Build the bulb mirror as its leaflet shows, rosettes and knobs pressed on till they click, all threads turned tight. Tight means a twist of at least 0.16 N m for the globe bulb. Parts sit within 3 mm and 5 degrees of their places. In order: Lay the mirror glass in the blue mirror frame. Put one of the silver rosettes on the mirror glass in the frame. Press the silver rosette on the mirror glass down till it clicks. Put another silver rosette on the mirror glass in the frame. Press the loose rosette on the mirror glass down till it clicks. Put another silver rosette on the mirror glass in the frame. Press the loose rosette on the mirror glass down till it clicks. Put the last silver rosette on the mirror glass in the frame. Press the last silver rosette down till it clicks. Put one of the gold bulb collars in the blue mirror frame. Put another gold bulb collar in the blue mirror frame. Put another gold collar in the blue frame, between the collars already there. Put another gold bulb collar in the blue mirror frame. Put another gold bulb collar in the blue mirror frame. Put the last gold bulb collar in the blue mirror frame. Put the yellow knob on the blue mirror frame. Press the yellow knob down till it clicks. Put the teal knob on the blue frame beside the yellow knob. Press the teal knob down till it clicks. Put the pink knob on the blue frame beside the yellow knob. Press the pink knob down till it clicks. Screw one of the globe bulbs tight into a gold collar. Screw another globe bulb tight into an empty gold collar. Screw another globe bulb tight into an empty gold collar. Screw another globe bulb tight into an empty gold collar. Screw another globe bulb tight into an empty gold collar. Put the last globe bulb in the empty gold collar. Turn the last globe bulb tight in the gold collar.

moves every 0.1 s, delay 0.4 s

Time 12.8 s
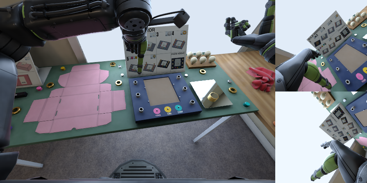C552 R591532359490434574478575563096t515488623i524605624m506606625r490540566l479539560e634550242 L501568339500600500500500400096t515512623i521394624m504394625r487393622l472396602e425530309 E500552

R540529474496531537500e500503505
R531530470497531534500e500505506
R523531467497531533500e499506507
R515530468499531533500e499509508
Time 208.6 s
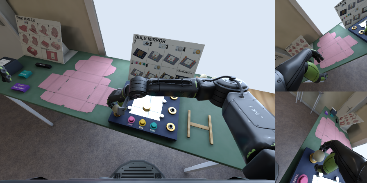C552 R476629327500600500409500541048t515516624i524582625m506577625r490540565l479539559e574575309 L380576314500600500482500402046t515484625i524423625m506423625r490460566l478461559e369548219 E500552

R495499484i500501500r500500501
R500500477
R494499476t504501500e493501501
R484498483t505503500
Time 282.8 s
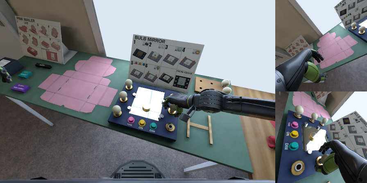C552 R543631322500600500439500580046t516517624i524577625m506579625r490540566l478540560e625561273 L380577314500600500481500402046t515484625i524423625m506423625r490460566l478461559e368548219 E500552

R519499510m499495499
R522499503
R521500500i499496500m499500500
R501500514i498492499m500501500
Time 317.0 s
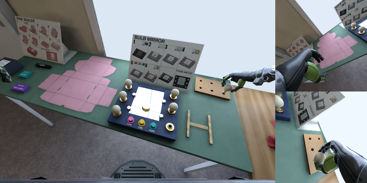C552 R630628361501600500448500586038t515521624i524573626m507574625r491540558l479540552e624566272 L380576314500600500482500402046t515484625i524423625m506423625r490460566l478461559e368548219 E500552

R462494477500467500500e500497502
R462495477499467500500r500501499
R462494477499467501500
R461495477499467501500
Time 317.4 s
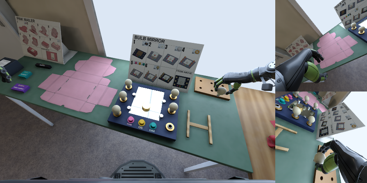C552 R615625352500600501414500552038t515521624i524573626m507574625r490541557l478541551e626565269 L380576314500600500481500402046t515484625i524423625m506423625r490460566l478461559e368548219 E500552

R462495478500467501500
R462495478500467501500
R463494478499468500500
R462494477499468500500
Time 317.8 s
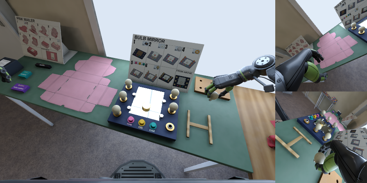C552 R598623342500600500400500505038t515521624i524573626m507574625r490542556l478541551e626564271 L380576314500600500482500402046t515484625i524423625m506423625r490460566l478461559e368548219 E500552

R463494477500468500500e490501517
R463495478500468501500e489500517
R463495478499467501500e486502520
R463494477499467500500e484503521
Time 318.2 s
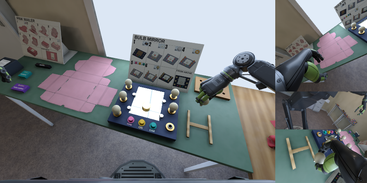C552 R582621332500600500410501456038t515521624i524573626m507574625r490542556l478541551e623565275 L380576314500600500482500402046t515484625i524423625m506423625r490460566l478461559e368548219 E500552

R463494477500468500500
R463495477500468500500
R463495478499468501500e476502525
R465495479500470501500e474493527
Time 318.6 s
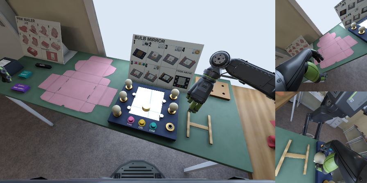C552 R566619322500600500442500419038t515521624i524573626m507574625r490542556l478541551e618566282 L380577314500600500481500402046t515484625i524423625m506423625r490460566l478461559e368548219 E500552

R469497480500473500500e476485525
R477506484500479500500e477492520
R485515489499486500500e483503512
R494516494499493501500
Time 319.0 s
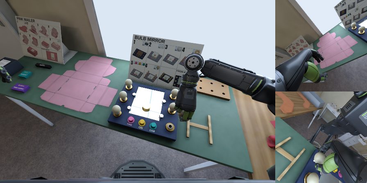C552 R549617312500600500487500401038t515521624i524573626m507574625r490542556l478541551e609568292 L380577314500600500481500402046t515484625i524423625m506423625r490460566l478461559e368548219 E500552

R499509498500498501500
R501503499
hold
hold
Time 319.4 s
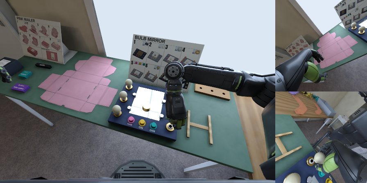C552 R540621307501600500516500401038t515521624i524573626m507574625r490542556l478541551e600565301 L380577314500600500481500402046t515484625i524423625m506423625r490460566l478461559e368548219 E500552

hold
R501500500
hold
R501499499
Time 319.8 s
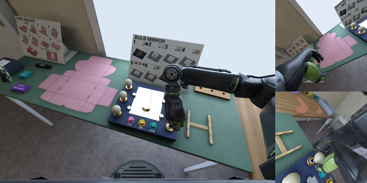C552 R540623306500600500516500401038t515521624i524573626m507574625r490542556l478541551e599566301 L380577314500600500481500402046t515484625i524423625m506423625r490460566l478461559e368548219 E500552

hold
hold
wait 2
R502500499
hold
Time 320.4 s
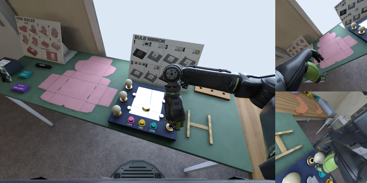C552 R540623307500600500516500401038t515521624i524573626m507574625r490542556l478541551e599566301 L380577314500600500482500402046t515484625i524423625m506423625r490460566l478461559e368548219 E500552

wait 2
R502503499
R504507499
R504510499
R502511499
R501509499
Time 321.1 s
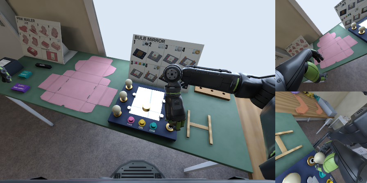C552 R540623307500600500516500401038t515521624i524573626m507574625r490542556l478541551e599566301 L380577314500600500481500402046t515484625i524423625m506423625r490460566l478461559e368548219 E500552

R500506499500502500500
R500503499500513500500
R501500499500524500500
R502500499501530500500
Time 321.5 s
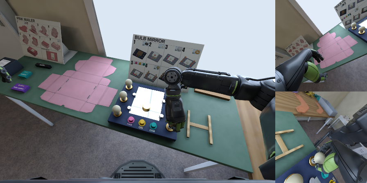C552 R541627307500600500516500401038t515521624i524573626m507574625r490542556l478541551e599568300 L380577314500600500482500402046t515484625i524423625m506423625r490460566l478461559e368548219 E500552

R502500499501531500500t503516497i499493498m499492497r500501500e519497485
R501500500500531500500
R501500500500528500500
R501500500500518500500
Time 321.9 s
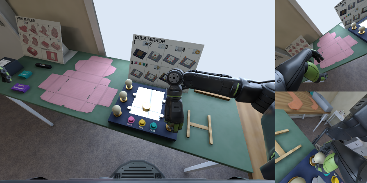C552 R541629306500600500498500400037t515521624i524573626m507574625r490542556l478541551e602570298 L380577314500600500482500402046t515484625i524423625m506423625r490460566l478461559e368548219 E500552

hold
hold
R504500501501500500500
R507500501
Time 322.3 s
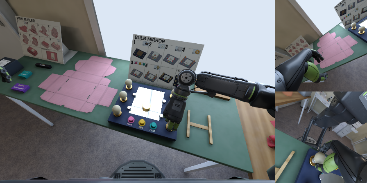C552 R541629307500600500455500411037t516521624i524573625m506574625r490543556l478541551e610569291 L380577314500600500482500402046t515484625i524423625m506423625r490460566l478461559e368548219 E500552

R507501501
R505501501500502500500t502513497i499491498m501489497
R505501501500513500500
R505501500500524499500
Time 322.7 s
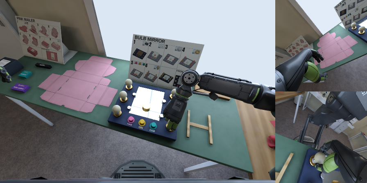C552 R541629307500600500450500414037t516522624i524574625m506574625r490543556l478541551e611569290 L380577314500600500481500402046t515484625i524423625m506423625r490460566l478461559e368548219 E500552

R505501500500529499500
R505501500500528500500
R504501501500518500500
R504501501
